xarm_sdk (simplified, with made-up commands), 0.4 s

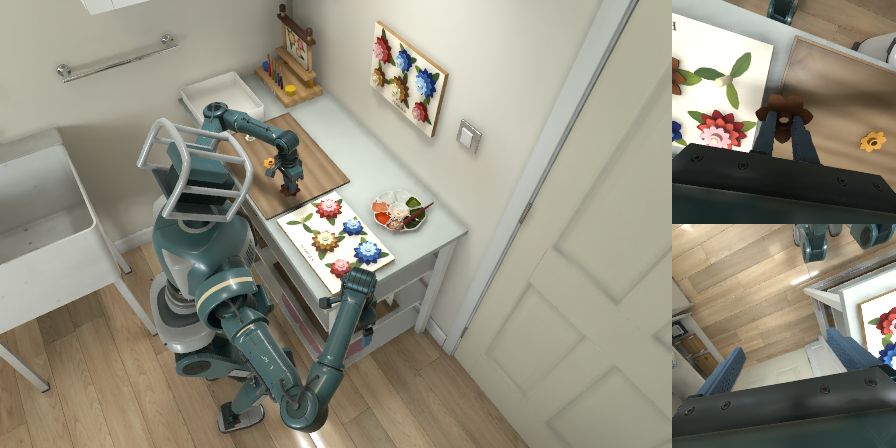R 331 -337 183, 0 1 -100, -1 100 1, 110. L 354 259 104, -1 1 -100, -24 97 1, 21. Base. Camera 35 -843 1335, 26 57 -78, 92 -39 2
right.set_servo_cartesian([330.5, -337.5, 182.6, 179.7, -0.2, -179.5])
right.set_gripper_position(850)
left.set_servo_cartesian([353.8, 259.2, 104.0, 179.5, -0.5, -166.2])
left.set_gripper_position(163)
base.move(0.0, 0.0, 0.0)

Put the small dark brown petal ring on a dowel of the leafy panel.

right.set_servo_cartesian([330.5, -337.5, 182.4, 179.6, -0.2, -179.5])
left.set_servo_cartesian([357.4, 208.2, 103.1, 179.6, -0.6, -165.0])
left.set_gripper_position(123)
base.move(0.2, 0.0, 0.0)
